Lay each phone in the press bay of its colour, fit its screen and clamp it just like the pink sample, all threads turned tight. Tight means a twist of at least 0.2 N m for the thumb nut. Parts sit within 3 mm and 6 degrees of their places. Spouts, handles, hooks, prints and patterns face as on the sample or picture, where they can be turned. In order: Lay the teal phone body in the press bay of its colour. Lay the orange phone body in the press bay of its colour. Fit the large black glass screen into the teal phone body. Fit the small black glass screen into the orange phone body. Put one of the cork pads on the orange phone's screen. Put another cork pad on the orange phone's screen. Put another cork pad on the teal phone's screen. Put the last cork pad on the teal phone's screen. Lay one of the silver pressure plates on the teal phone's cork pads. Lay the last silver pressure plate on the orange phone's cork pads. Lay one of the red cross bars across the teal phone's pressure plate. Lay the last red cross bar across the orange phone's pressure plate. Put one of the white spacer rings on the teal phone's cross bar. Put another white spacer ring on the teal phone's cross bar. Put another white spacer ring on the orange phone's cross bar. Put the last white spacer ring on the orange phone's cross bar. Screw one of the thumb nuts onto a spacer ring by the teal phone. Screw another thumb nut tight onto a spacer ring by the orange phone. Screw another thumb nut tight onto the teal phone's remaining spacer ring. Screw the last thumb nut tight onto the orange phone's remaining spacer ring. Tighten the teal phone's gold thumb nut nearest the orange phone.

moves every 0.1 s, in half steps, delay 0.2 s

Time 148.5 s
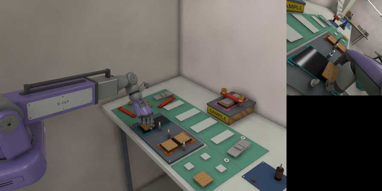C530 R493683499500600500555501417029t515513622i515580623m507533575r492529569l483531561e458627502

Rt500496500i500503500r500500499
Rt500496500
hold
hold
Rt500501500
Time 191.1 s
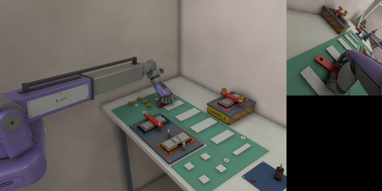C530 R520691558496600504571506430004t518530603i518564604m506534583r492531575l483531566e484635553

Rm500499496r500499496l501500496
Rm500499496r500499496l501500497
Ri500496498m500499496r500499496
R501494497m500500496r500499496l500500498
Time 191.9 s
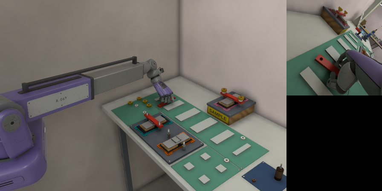C530 R520690557496600504572506430002t518531604i518564605m506533574r492529567l483530559e484633552

R504462416500464500500
R504468387500454500500
R502470376502448499500
R504470372502446499500
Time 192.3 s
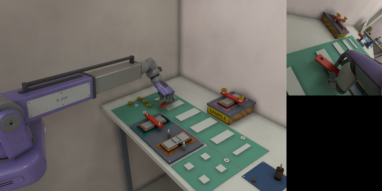C530 R521682542495600503585506448002t518531604i518564605m507533572r492529566l483531558e481627533

R504472372499446498500
R505474370499444498500
R503478371500444500500
R505480370500444500500
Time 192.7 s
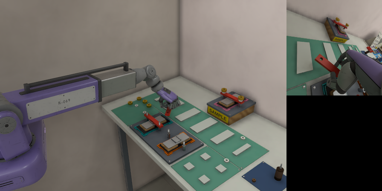C530 R522678519494600501598506480002t518531604i518564605m507533572r492529566l483531558e478623508

R506484371500446500500
R505486374499446498500
R504488372499446498500
R504490387499452498500
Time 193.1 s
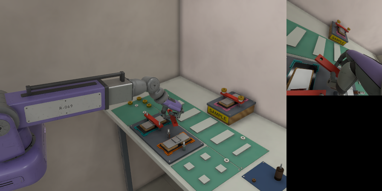C530 R523674493494600499598506520002t518531604i518564605m507533572r492529566l483531558e477619475

R502496410500460500500
R501502437498472501500
R501508461498484501500
R499508481498492501500
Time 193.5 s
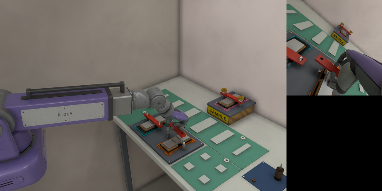C530 R524673470495600497586505551002t518531604i518564605m507533572r492529566l483531558e480618447

R499506491t499503498r500501498
R499504496500498500500
hold
hold
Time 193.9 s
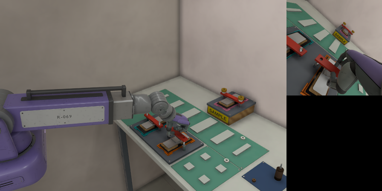C530 R524675468495600497584506554002t518531604i518564605m507533572r492529566l483531558e481619444

hold
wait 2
R499498498503500505500
R499502496507500507500
R499508496
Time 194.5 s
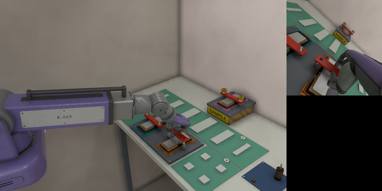C530 R524675468495600497584506555002t518531604i518564605m507533572r492529566l483531558e481620444

R499516498
R498518501
R500518500
R499516498
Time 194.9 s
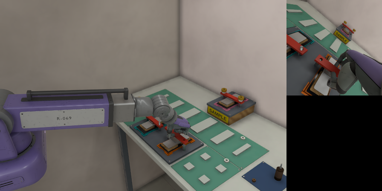C530 R524678467492600500583507555002t518531604i518564605m507533572r492529566l483531558e483621443

R499514498t500502499i501497499
R499508498t500501500i500499500r500500499l500500501
Rt500499500i500501500r500500499l500500499
Rr499500500l501500500
